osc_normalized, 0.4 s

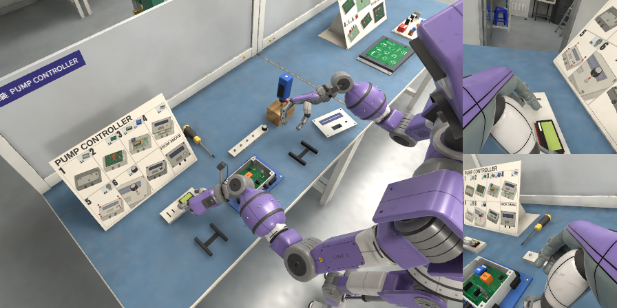R 483 -149 162, -6 70 -71, 100 9 0, 40, tips 15 19 124, 21 74 125, 4 74 125, -12 75 122. L 648 264 46, 70 -9 -71, -15 -99 -2, 42, tips 15 -8 124, 15 -86 125, 6 -44 74, -10 -40 66. Base. Camera 214 596 1006, 35 -48 -80, -82 -57 -2

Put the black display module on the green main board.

[0.000, 0.000, 0.000, 0.000, 0.000, 0.000, 0.16, 0.000, 0.000, 0.000, 0.000, 0.000, 0.000, 0.000, 0.000, 0.000, 0.000, 0.000, 0.000, 0.061, -0.008, -0.098, -0.010, -0.006, 0.000, 0.13, 0.000, 0.000, 0.000, 0.000, 0.000, 0.000, 0.000, 0.000, 0.000, 0.000, 0.000, 0.000, 0.000, 0.000, 0.000]
